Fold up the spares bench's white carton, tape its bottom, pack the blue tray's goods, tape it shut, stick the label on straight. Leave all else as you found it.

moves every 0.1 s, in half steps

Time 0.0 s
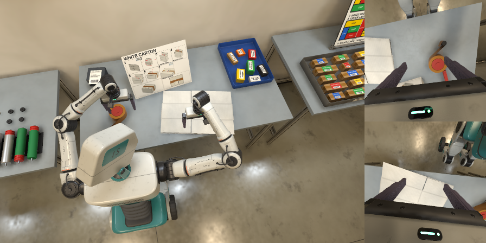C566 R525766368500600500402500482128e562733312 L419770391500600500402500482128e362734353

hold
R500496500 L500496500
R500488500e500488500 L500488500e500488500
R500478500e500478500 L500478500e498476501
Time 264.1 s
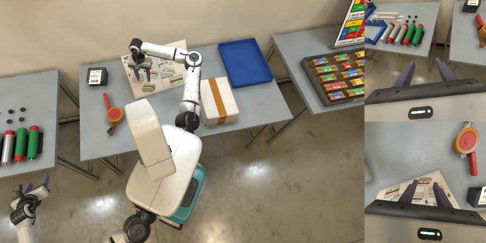C566 R449768446499600496401500515055e518706427 L328766297465571560587501550069e401707194

R502500499 B520499420
B520498419
B520498418
L501498502 B520498419
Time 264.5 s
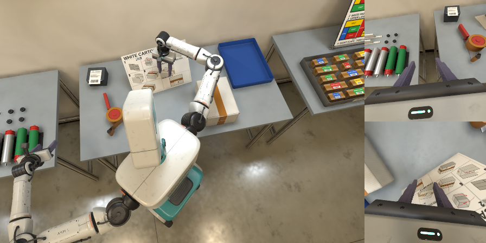C566 R482769458498600496408500539055e544706422 L328766344481571567596501526069e373707225

B520499420
R500500500 B520499422
L499500498 B519499425
B517499429
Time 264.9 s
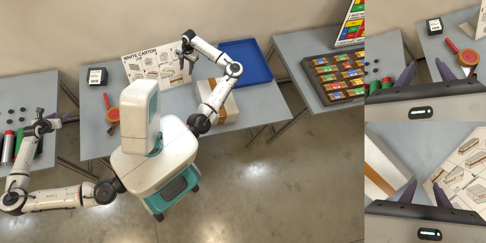C566 R514769461497600497420500560055e566706411 L338766387497571570600501503069e353707262

B516499433
R500500500 B515499438
B514499443
B513499449
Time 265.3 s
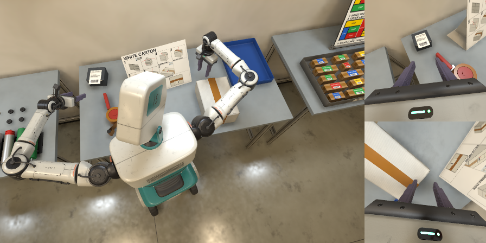C566 R540769458497600498433500574055e583706399 L353766418510572569599501484069e344707294

L499498498 B512500455
R498500499 B510500461
L498500499 B508500468
B506500476
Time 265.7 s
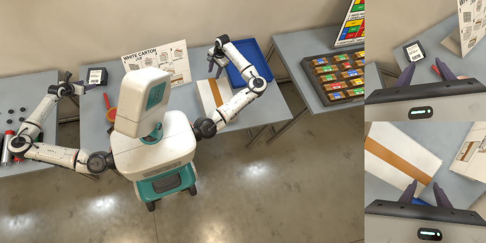C566 R555769454497600498441500581055e591706390 L364766436518571568596501473069e342707315

R500500500 B504500484
R498498501 L497500497 B502500491
hold
R500500500
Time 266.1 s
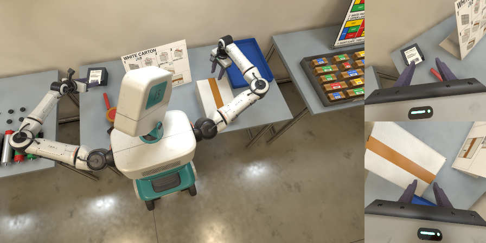C566 R558768453497600498443500582055e593706388 L366766438520571567596501471069e341707320

hold
hold
hold
R500500500500500500460 L490508511506480476460
R500500500500500500460 L478516520514462451500
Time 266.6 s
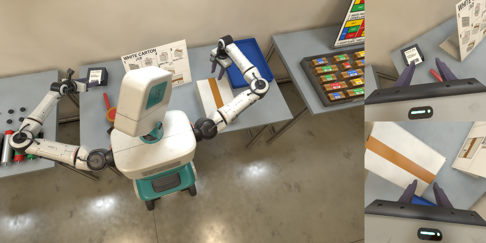C566 R558769453497600498443500582055e593706388 L366767439520569570597495477069e341708319

R498500501500500500460 L473520522515458440500
L472518520515460438500
R500500500500500500460 L474518517515464438500
R500500500500500500475 L473520514513468439500
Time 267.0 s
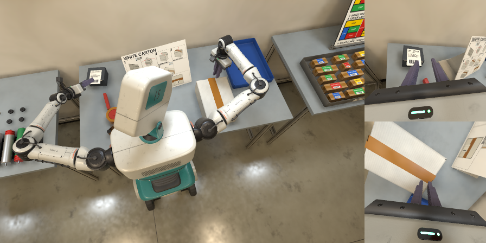C566 R558769453497600498443500582015e593706388 L360771444525549583587451503031e340718315

L473520509511472441500
L477518506510476444500
L478516504509480442500
L480516501508482438500
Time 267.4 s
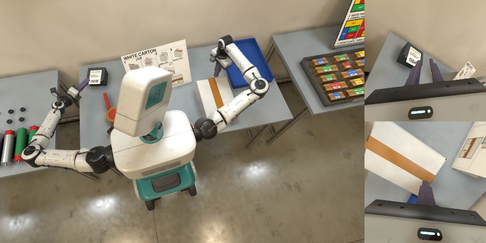C566 R558769453497600498443500582000e593706388 L355775446527531591555418512029e341734312

L479518497509484433500
L479516491511486431500
L480512489510490437500
L488506495507494463500
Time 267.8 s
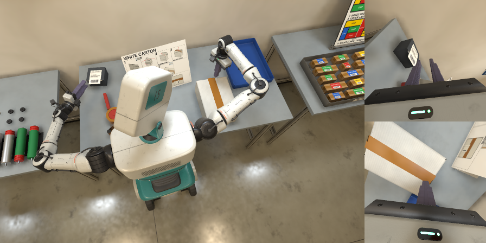C566 R558769453497600498443500582000e593706388 L350778444528511595508401509029e345748310

hold
hold
hold
hold
hold
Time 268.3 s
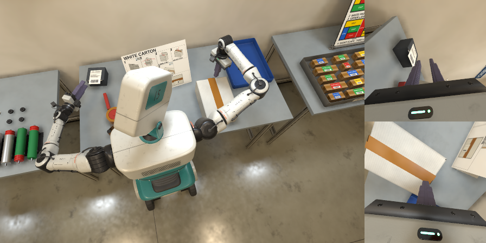C566 R558769453497600498443500582000e593706388 L349779444528509596502400508029e345749310

R499498502
hold
hold
L502534499
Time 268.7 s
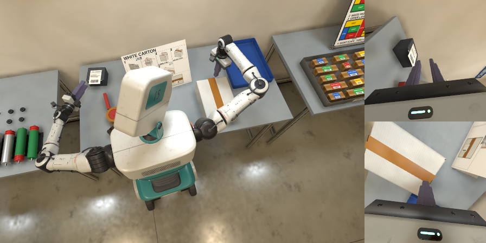C566 R557768454497600498443500582000e593706388 L349779444528509596503400508029e345749310

L504568501
L509578512
L511566526
L515542540
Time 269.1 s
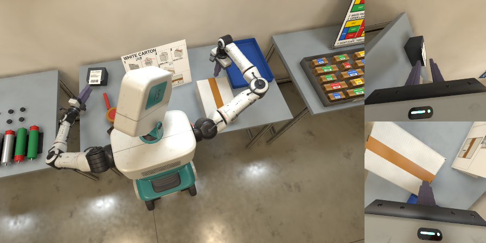C566 R557768454497600498443500582000e593706388 L352795448528509596503400508029e350758315

L516516552
L514504554
L515504550
L508502531
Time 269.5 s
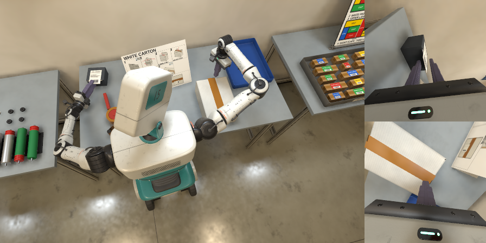C566 R557768454497600498443500582000e593706388 L355796458528508596503400508029e355761327

hold
hold
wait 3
L500500500500500500470
hold
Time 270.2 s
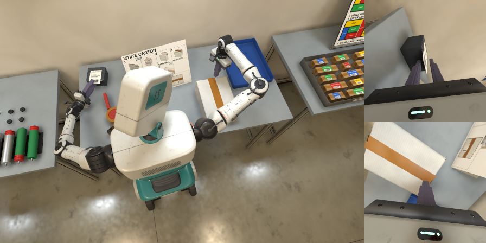C566 R557768454497600498443500582000e593706388 L355796459528509596503400508029e355761328

hold
hold
hold
hold
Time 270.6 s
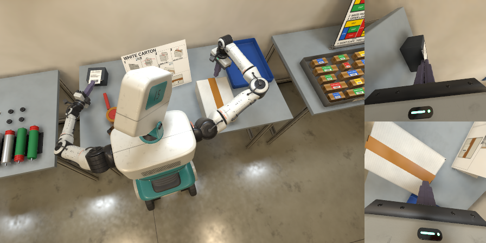C566 R557768454497600498443500582000e593706388 L355796459528508596502400508000e355761328

hold
hold
hold
hold
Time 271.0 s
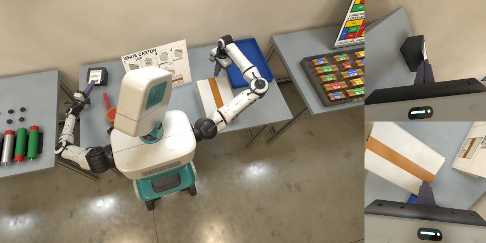C566 R557768454497600498443500582000e593706388 L355796459528508596502400508000e356761328

L500504500
hold
hold
L499480498
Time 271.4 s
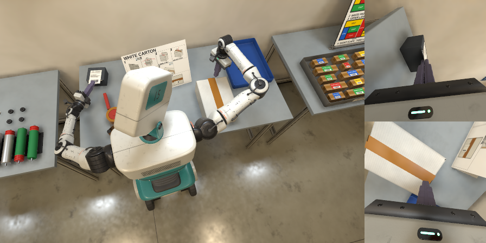C566 R557768454497600498443500582000e593706388 L355796459528508596502400508000e356762328

L499456498
L500442500e471462485
L500442500e474462488
L498442501
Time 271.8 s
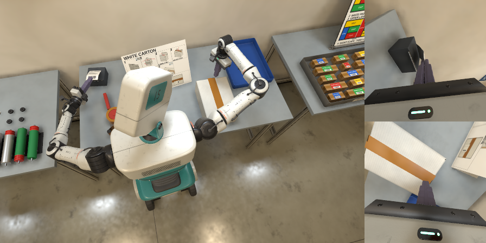C566 R557768454497600498443500582000e593706388 L355783459528509596503400508000e350755325

L500446500
L500468500
L500490500500502500500
hold
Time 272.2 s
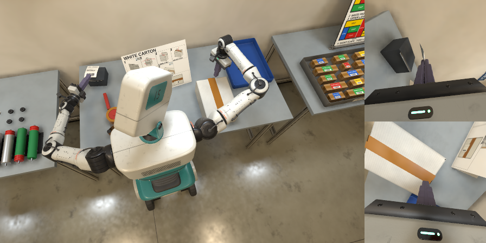C566 R557768454497600498443500582000e593706388 L355778459528509595503400508000e348751323

hold
hold
hold
hold
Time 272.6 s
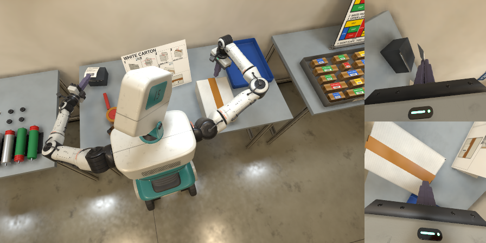C566 R557768454497600498443500582000e593706388 L355778459529509595503400508000e348751324

L502498501
hold
hold
hold
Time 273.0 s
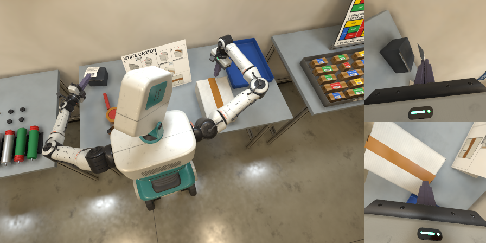C566 R557768454497600498443500582000e593706388 L355777459529509595503400508000e348751324

B499500502
B497500507
B495500514
B492500521
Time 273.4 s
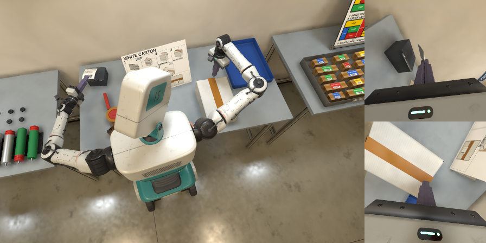C566 R554768455497600498441500580000e591706389 L351777454526509596502400508000e348751320

R498500501 L498500499 B489500528
B487499535
L497498497 B485499542
B482499548
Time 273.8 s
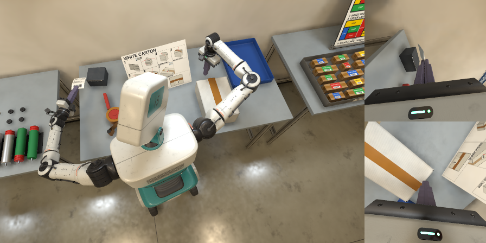C566 R539769457497600497432500573000e585706396 L337777432514509599501400509000e350751301

R498500501 B480499554
B478499559
L500500500500498500500 B476499564
B474499568
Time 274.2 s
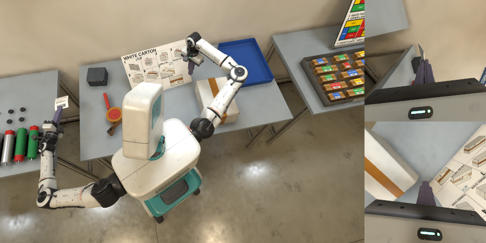C566 R514769456498600497419500559000e571706405 L321777394495509599500400509000e358751268

L499500498 B473498572
B472498575
R500500500 B471498578
B471498580
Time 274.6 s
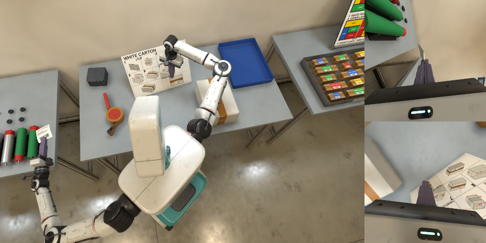C566 R485769449499600496408500538000e552706413 L312777343472509595498400509000e377751231

B470497581
R500500500 L500500500 B469497582
R500500500 B469498582
B470498581
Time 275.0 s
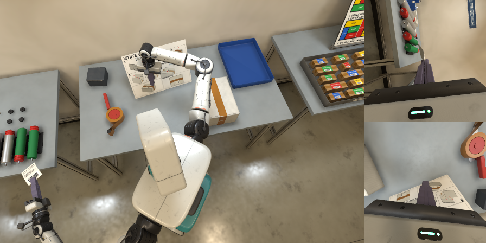C566 R456768434500600496401500514000e530706416 L315777288448509585496400508000e406751195

L500500500 B471498580
B471498578
B472498575
B473498572
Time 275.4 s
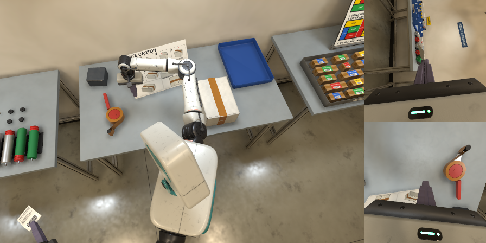C566 R433768414501600496401500490000e509706414 L331777238430509571494400506000e442751170

B475498569
L499500502 B476499564
R501500502 B478499559
B480499554
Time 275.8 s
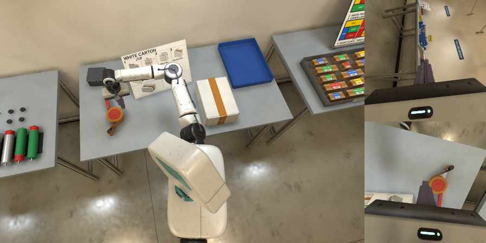C566 R418768394501600496404500471000e493706408 L352777202417509556493400505000e475751156

B482499548
L499500502 B484499542
B487500535
R501500502 L499500502 B490500529
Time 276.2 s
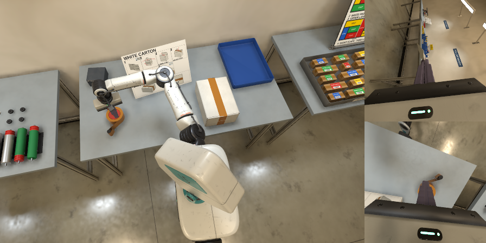C566 R411768380502600497409500459000e483706403 L368777181411509545492400504000e499751150

B492500522
R501502502 B494500515
L499500502 B497500507
B499500499
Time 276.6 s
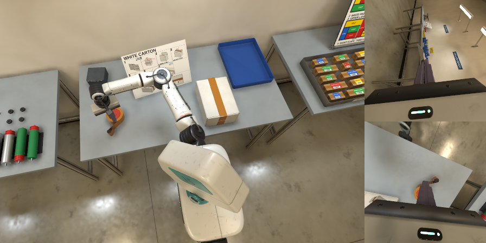C566 R409768375502600497410500456000e479706401 L374777176409509542492400504000e507751149

B497500490
R501500502 B492500481
B487500471
R505498503 L501496504500502500500 B484500462
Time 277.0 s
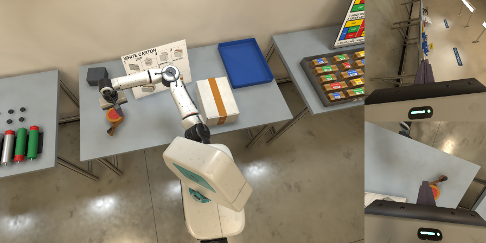C566 R421768385502600497407500462000e489706404 L371777188413509548492400504000e503751151

B481501454
L499500502 B478501447
B475502440
R502500501 B473502434
